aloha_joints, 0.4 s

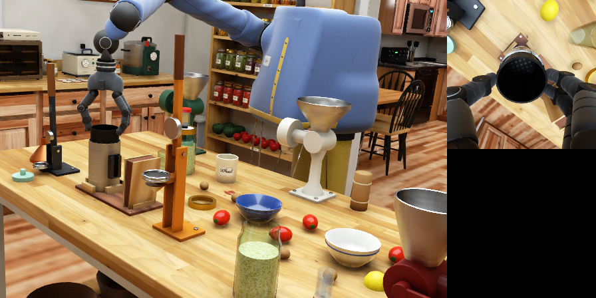R joints 111 -10 -123 62 -67 35 10, 885 209 214, 0 0 -100, -88 47 0, 80, tips 0 -53 176, 15 50 178, -15 50 178. Torso joints 767. Base. Camera 1269 1816 591, -44 -86 -25, -90 43 8
[1.943, -0.168, -2.139, 1.078, -1.174, 0.611, 0.183, 0.53, 0.000, -0.053, 0.176, 0.015, 0.050, 0.178, -0.015, 0.050, 0.178, 0.767, 0.000, 0.000, 0.000]

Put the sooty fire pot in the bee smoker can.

[1.918, -0.166, -2.139, 1.083, -1.161, 0.584, 0.193, 0.43, 0.000, -0.031, 0.173, 0.015, 0.032, 0.176, -0.015, 0.033, 0.176, 0.767, 0.000, 0.000, 0.000]
